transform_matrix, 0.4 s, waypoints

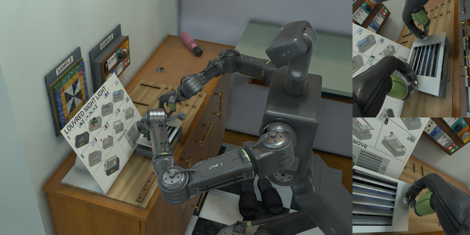R 497 -145 97, 5 -1 -100, 92 -38 5, 0, tips 5 46 119, 23 60 125, 6 59 124, -10 42 58, -22 41 53. L 505 24 100, 3 -4 -100, -56 82 -5, 6, tips 14 -38 122, 23 -57 124, 6 -60 124, -11 -43 56, -22 -42 51. Base. Camera 59 1225 1181, 22 -76 -61, -96 -29 2
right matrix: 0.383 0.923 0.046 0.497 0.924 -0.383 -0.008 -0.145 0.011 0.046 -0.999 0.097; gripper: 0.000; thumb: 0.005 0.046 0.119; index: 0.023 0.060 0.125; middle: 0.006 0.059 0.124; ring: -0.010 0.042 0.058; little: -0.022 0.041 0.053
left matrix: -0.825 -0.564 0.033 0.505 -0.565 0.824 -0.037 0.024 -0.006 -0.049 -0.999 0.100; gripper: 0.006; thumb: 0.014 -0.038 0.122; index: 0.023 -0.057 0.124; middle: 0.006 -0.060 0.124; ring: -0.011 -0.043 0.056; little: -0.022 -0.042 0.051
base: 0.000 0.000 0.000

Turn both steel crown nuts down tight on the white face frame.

right matrix: 0.645 0.763 0.035 0.494 0.764 -0.645 -0.028 -0.138 0.001 0.044 -0.999 0.094; gripper: 0.030; thumb: 0.012 0.023 0.124; index: 0.023 0.068 0.125; middle: 0.006 0.068 0.125; ring: -0.010 0.039 0.063; little: -0.021 0.040 0.057
left matrix: -0.827 -0.562 0.027 0.504 -0.563 0.826 -0.038 0.024 -0.001 -0.047 -0.999 0.095; gripper: 0.000; thumb: 0.018 -0.054 0.116; index: 0.022 -0.051 0.121; middle: 0.006 -0.052 0.120; ring: -0.011 -0.043 0.055; little: -0.021 -0.042 0.051
base: 0.000 0.000 0.001
